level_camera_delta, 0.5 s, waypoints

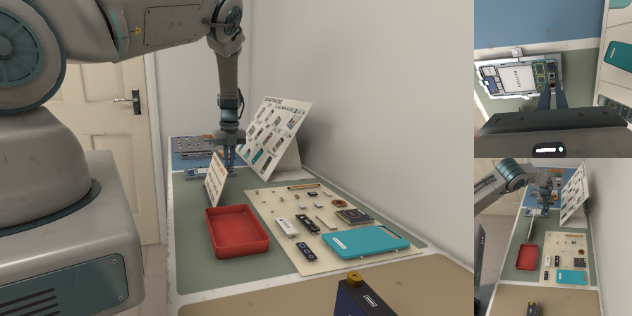R -25 279 860, 0 100 0, 97 0 25, 9. Base. Camera 323, 0 29 96, 100 -1 0

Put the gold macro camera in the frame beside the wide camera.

R500512501500500500499 B500500500
